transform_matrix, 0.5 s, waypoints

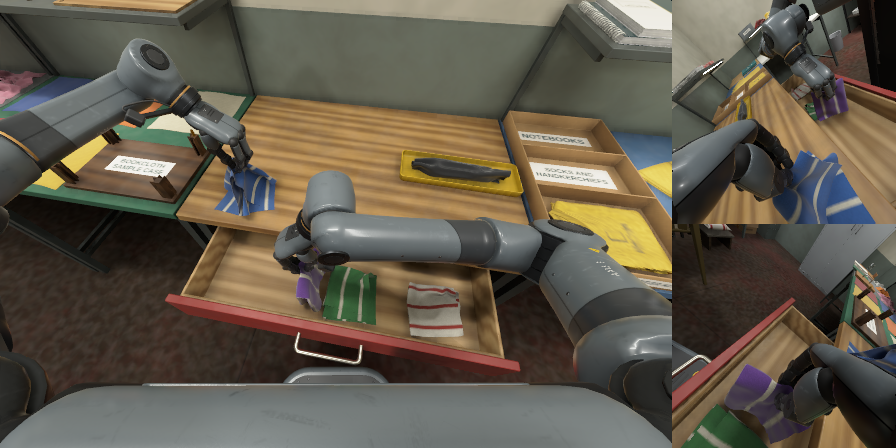R 365 67 797, -3 -23 -97, 12 97 -23, 0, tips 18 42 121, 24 58 124, 6 56 123, -14 42 56. L 578 237 897, 0 0 -100, 18 98 0, 0, tips 17 -43 121, 24 -58 124, 6 -54 123, -14 -42 56. Base. Head 0 55. Camera 123 0 1305, 57 0 -82, 0 -100 0
right matrix: -0.993 0.117 -0.027 0.365 0.120 0.967 -0.225 0.067 0.000 -0.227 -0.974 0.797; gripper: 0.000; thumb: 0.018 0.042 0.121; index: 0.024 0.058 0.124; middle: 0.006 0.056 0.123; ring: -0.014 0.042 0.056
left matrix: -0.984 0.176 0.002 0.578 0.176 0.984 -0.002 0.237 -0.003 -0.001 -1.000 0.897; gripper: 0.000; thumb: 0.017 -0.043 0.121; index: 0.024 -0.058 0.124; middle: 0.006 -0.054 0.123; ring: -0.014 -0.042 0.056
base: 0.000 0.000 0.000
head: -0.001 0.959

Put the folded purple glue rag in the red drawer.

right matrix: -0.999 0.014 -0.046 0.370 0.037 0.829 -0.557 0.114 0.030 -0.558 -0.829 0.730; thumb: 0.019 0.054 0.116; index: 0.024 0.049 0.121; middle: 0.006 0.052 0.121; ring: -0.013 0.043 0.056
left matrix: -0.984 0.176 0.003 0.578 0.176 0.984 -0.002 0.237 -0.003 -0.002 -1.000 0.897; thumb: 0.019 -0.054 0.117; index: 0.024 -0.049 0.121; middle: 0.006 -0.049 0.120; ring: -0.013 -0.042 0.057
